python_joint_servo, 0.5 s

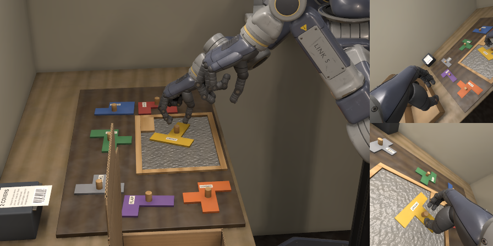R joints -2 46 -63 88 8 -93 64, 485 64 881, 0 0 -100, 100 0 0, 28, tips 15 25 124, 23 68 125, 6 69 125, -10 40 66, -21 39 60. L joints 96 77 -40 110 88 -104 7, 337 430 1139, 0 0 -100, -100 0 0, 28, tips 15 -26 124, 23 -69 125, 6 -68 125, -10 -40 66, -21 -39 59. Torso joints 576. Base. Camera 270 1472 1650, 12 -87 -48, -99 -13 0
right.servo_j([-0.030, 0.804, -1.091, 1.541, 0.133, -1.631, 1.115])
right.gripper.move(0.028)
right.move_thumb(0.015, 0.025, 0.124)
right.move_index(0.023, 0.068, 0.125)
right.move_middle(0.006, 0.069, 0.125)
right.move_ring(-0.010, 0.040, 0.066)
right.move_little(-0.021, 0.039, 0.060)
left.servo_j([1.672, 1.347, -0.697, 1.918, 1.535, -1.824, 0.114])
left.gripper.move(0.028)
left.move_thumb(0.015, -0.026, 0.124)
left.move_index(0.023, -0.069, 0.125)
left.move_middle(0.006, -0.068, 0.125)
left.move_ring(-0.010, -0.040, 0.066)
left.move_little(-0.021, -0.039, 0.059)
torso.move(0.576)
base.move(0.000, 0.000, 0.000)

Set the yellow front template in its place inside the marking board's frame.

right.servo_j([-0.021, 0.767, -1.109, 1.518, 0.104, -1.584, 1.122])
right.gripper.move(0.018)
right.move_thumb(0.015, 0.031, 0.124)
right.move_index(0.023, 0.063, 0.125)
right.move_middle(0.006, 0.063, 0.125)
right.move_little(-0.022, 0.039, 0.060)
left.move_thumb(0.015, -0.025, 0.124)
left.move_middle(0.006, -0.069, 0.125)
